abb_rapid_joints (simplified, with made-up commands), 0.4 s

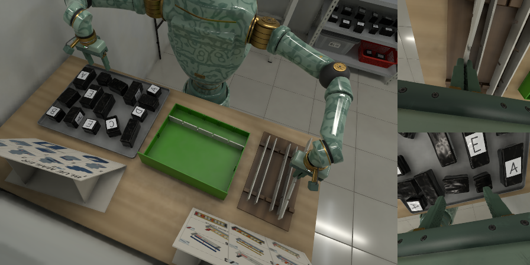R joints 101 76 -70 120 -131 133 -3, 421 -358 181, 1 0 -100, 0 -100 0, 70. L joints 115 66 -108 69 -116 103 -39, 539 535 98, -1 1 -100, -15 -99 -1, 3. Torso joints 227. Base. Camera 937 265 880, -47 -15 -87, -37 93 4
T_ROB_R: MoveAbsJ [100.7,75.5,-70.4,120.3,-130.5,132.6,-3.2], v10, fine, tool0;
T_ROB_R: g_MoveTo 70.0;
T_ROB_L: MoveAbsJ [115.0,65.8,-108.0,69.2,-115.9,103.5,-38.8], v10, fine, tool0;
T_ROB_L: g_MoveTo 3.2;
Set_torso [226.8];
Set_base [0.0,0.0,0.0];

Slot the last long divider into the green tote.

T_ROB_R: MoveAbsJ [100.6,75.5,-70.4,120.3,-130.5,132.5,-3.1], v10, fine, tool0;
T_ROB_L: MoveAbsJ [117.8,61.8,-110.2,83.8,-115.6,102.4,-48.6], v300, fine, tool0;
T_ROB_L: g_MoveTo 0.0;
